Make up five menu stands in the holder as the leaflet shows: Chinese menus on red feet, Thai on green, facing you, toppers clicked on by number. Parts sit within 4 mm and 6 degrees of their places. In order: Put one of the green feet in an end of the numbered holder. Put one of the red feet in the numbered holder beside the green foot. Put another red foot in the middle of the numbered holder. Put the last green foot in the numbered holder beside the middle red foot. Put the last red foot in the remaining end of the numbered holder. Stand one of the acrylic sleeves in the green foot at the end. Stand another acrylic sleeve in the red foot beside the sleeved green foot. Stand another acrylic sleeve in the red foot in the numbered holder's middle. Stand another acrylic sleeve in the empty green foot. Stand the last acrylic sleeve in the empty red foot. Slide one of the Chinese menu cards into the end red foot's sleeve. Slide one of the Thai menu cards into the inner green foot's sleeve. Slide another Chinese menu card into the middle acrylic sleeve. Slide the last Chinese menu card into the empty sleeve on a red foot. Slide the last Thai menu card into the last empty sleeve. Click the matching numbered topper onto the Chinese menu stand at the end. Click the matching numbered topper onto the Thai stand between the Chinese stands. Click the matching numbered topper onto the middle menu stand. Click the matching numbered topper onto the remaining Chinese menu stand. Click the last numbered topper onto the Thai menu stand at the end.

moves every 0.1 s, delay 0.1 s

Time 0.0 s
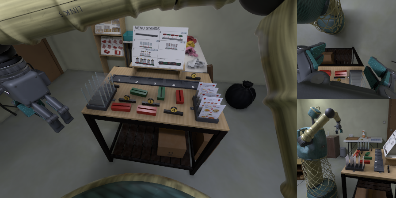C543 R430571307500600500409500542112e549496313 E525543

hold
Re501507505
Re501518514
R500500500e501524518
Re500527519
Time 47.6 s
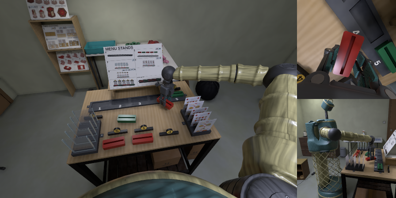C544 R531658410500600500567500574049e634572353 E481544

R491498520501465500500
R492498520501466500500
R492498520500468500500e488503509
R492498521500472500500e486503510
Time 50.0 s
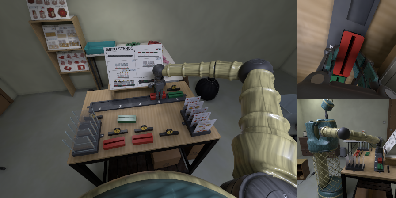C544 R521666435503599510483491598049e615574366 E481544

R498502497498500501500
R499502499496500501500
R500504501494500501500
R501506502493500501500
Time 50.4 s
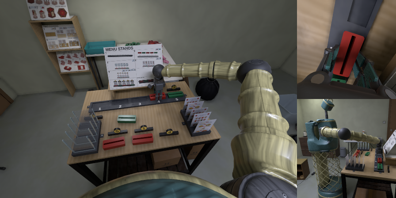C544 R520667434502600506483495598049e614574367 E481544

R501503501496500501500
hold
R500499500500500500500
hold
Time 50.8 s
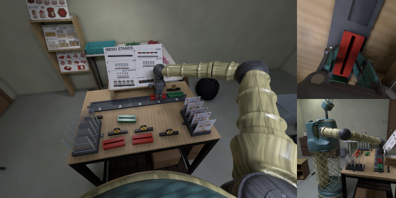C544 R520669435501600500483500599049e613576367 E481544

hold
R499499500500500500510
R500499499500500500507
Re502503499
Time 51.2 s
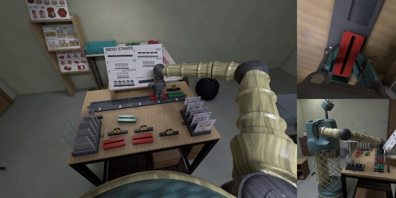C544 R520669435501600500483500599049e613576368 E481544

hold
R499499500
R499493500
R499486499
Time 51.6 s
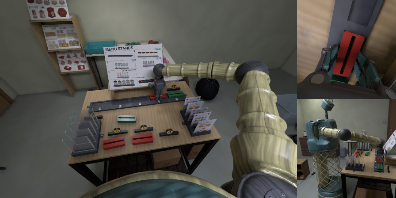C544 R520668435501600500483500599056e613576367 E481544

R499480497
R498478492
R494480481
R490483469500500500503
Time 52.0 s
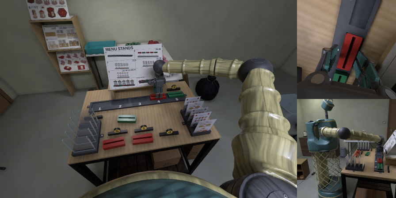C544 R520660432500600500483500599056e615573366 E481544

R486490454e510498494
R484495444500501500509
R483498440
R482497440499501500506
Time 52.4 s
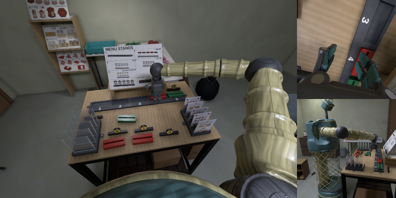C544 R514656411500600501484499599065e619571364 E481544

R481498439
R481498439499501500505e499501501
R482498439e495501503
R482498440499501500500e492501505
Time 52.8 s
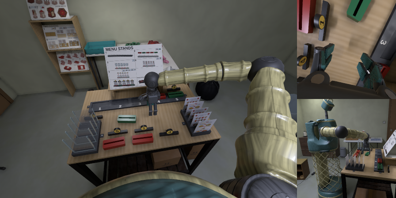C544 R506655388500600501485499599077e620569363 E481544

R482498441
R483498445
R485498451
R487499456e486503509
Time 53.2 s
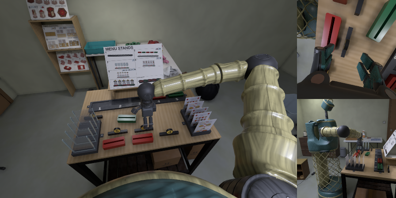C544 R498653360501600501486499599077e615568366 E481544

R489501464e486505508
R491504471e486503508
R494508481
R496511489
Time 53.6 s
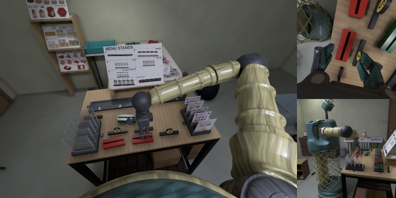C544 R494653346501600501486499599077e608569369 E481544

R499510495
R500504500
R500502500
hold
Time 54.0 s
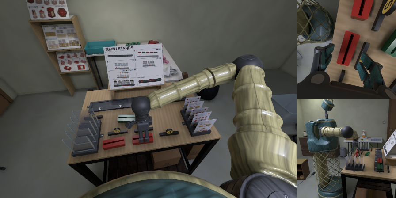C544 R493658344500600500486500599077e606571371 E481544

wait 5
R500500500
hold
hold
hold
R499507501500501500493
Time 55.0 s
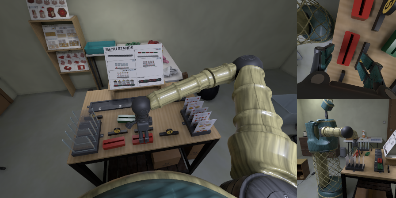C544 R493658344500600500486500599077e606572371 E481544

R498515501500501500490
R498522501
R498525501
R499519499500500501500e499513501
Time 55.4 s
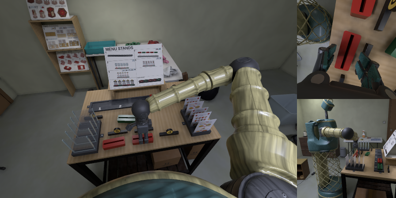C544 R493666344501600500487500599067e605574371 E481544

R500511499e502509500
Re502504499
hold
hold
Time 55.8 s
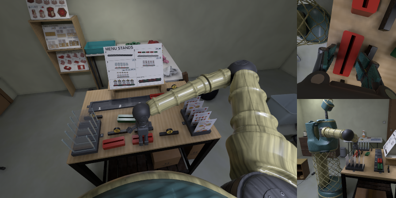C544 R493670344500600500487500599067e605578372 E481544

hold
R500500500500500500469
hold
hold
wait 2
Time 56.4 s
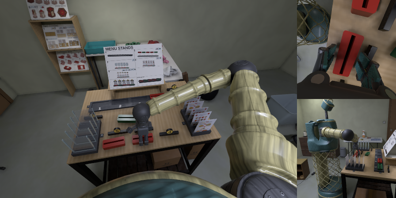C544 R493670344500600500487500599065e605578372 E481544

hold
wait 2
R500499499
R500493500
R499485500
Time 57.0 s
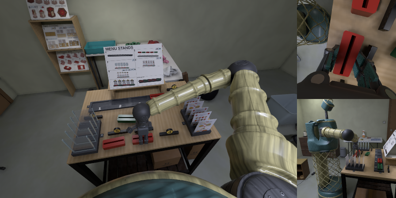C544 R493670344500600500487500599049e605578371 E481544

R499472501
R499461504e506479497
R498461512e506481496
R497469523
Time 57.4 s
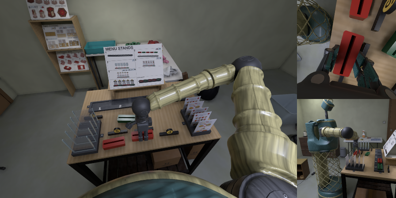C544 R493661345499600500487500599049e607572370 E481544

R496482538
R495491552
R494500558e497501501
R493505560501499500500e495506503
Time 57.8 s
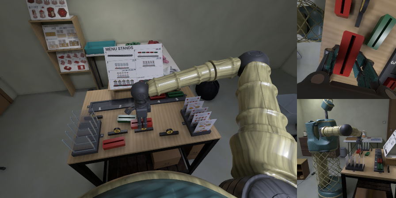C544 R491649361500600499487501599049e608566369 E481544

R493508562e490505505
R493507562501499500500e488505506
R493507562501498500500
R494508560
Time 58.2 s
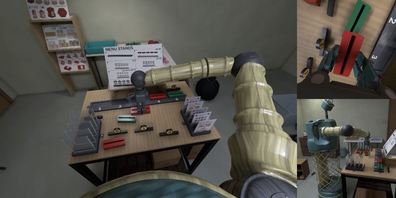C544 R489652388500600499485501599049e604568371 E481544

R494507557
R494506552e483507507
R495506545
R496507538
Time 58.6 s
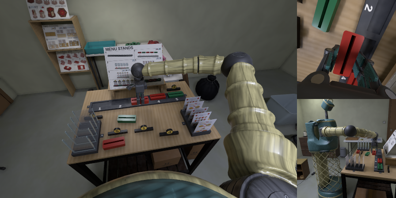C544 R486655411500600499484501599049e596570375 E481544

R497509531
R497511524
R498514513
R499515504
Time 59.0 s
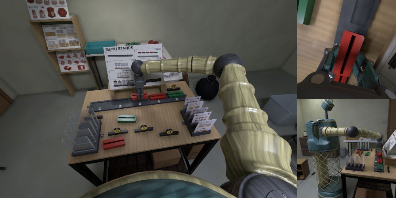C544 R485658427500600499484501599049e590573377 E481544

R500511500
R500505500
hold
R499500499
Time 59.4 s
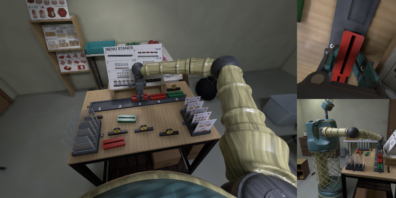C544 R485664429500600500484500599049e588575377 E481544

hold
hold
R498500500505499499500
R497501499510499498500
R497502498508499498500
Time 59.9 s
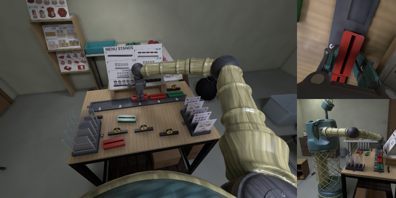C544 R484664429500600503483497599049e588575377 E481544

R498505498
R498505497501500500500
R497504496500500500500
R498502497498500500500
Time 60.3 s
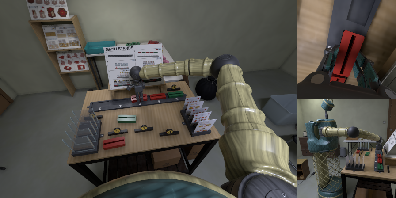C544 R484666428502599510483490598049e588574378 E481544

R499503499496500501500
R499504501494500502500
R500505502493500502500
R500503501495500501500
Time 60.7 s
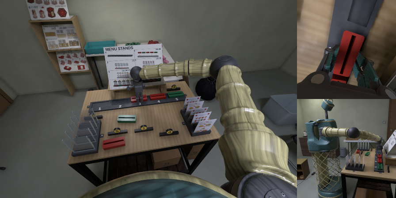C544 R483668428501600505483496598049e587576378 E481544

hold
hold
R500500499500500500510
R499500500500499500507
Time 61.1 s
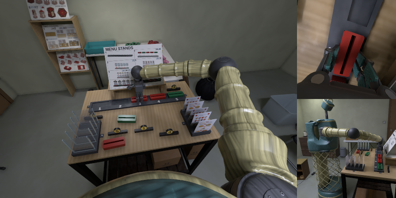C544 R483668429500600500483500599049e587577378 E481544

R499500500
hold
R500499499
R501493500
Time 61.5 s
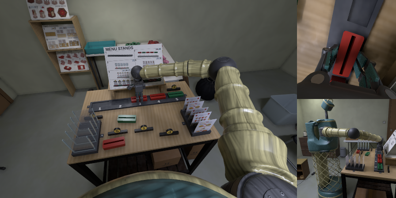C544 R483668429500600500482500598056e587577378 E481544

R500486500e503495499
R499480497e503493499
R497478492500501499500e503493499
R492479482e502489499
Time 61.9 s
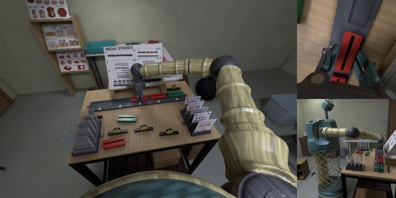C544 R483664428500600500482500598056e588574378 E481544

R488483470500502500512e502488499
R483489456500505500500e499493500
R479493447500508500520e496496501
R479496446499509500500
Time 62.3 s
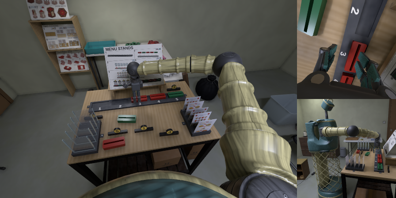C544 R480656418500600501486499599064e589571377 E481544

R480496451499508500500
R483497457499507500500
R486498463499505500500
R488500469
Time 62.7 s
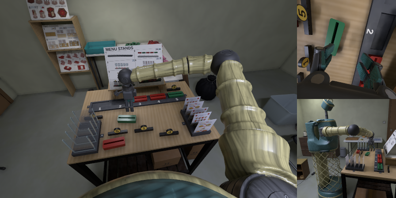C544 R470654394500600501499499600077e585569378 E481544

R490503474
R493507483
R495510490
R498509496
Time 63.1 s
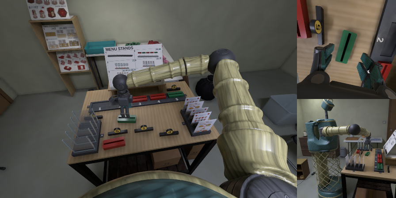C544 R466655383500600500501500600077e581569379 E481544

R499506499e501506500
R500502500e501505500
hold
hold
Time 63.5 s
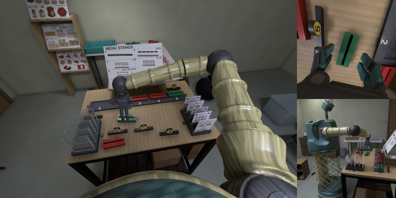C544 R465658381500600500501500600077e581570379 E481544

hold
R499506500500501500496
R500514500500501500494
R500521500
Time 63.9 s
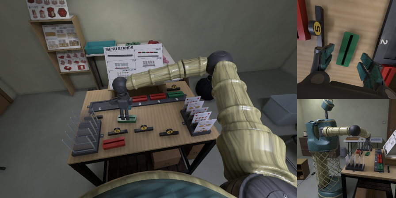C544 R465659382500600500502500600073e581571380 E481544

R500524499
R500519499
R500510500
R500503500
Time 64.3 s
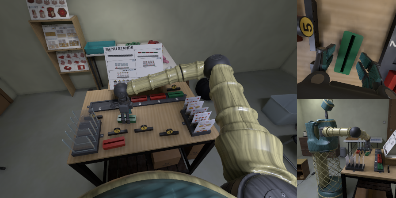C544 R465669381500600500502500600071e579575380 E481544

R500501499
hold
hold
R499500500500500500464
hold
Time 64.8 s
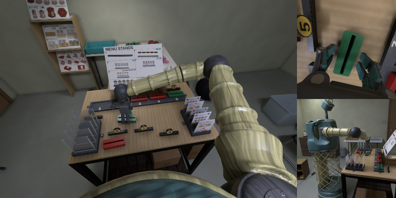C544 R465670381500600500502500600071e579576380 E481544

hold
hold
hold
hold
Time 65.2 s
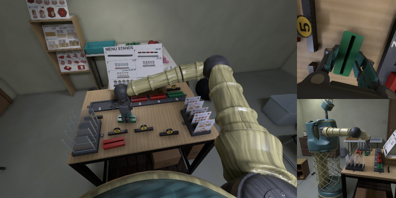C544 R465670382500600500502500600049e579576380 E481544

R500498500
R500493500
R500487500e504497499
R498482503
R497480508
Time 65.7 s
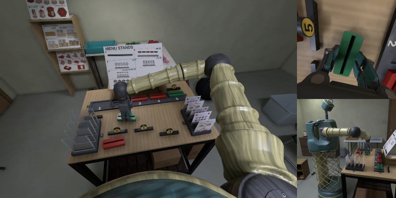C544 R465664382500600500502500600049e580573380 E481544

R492481518500499500500
R487486528500497500500
R481490541500494500500
R478494548501491500500e474502505
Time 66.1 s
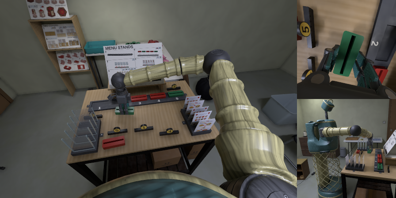C544 R462657390500600500500500600049e577569380 E481544

R479497548501491500500e476505504
R482498543501492500500
R484499536501494500500
R486499531501496501500
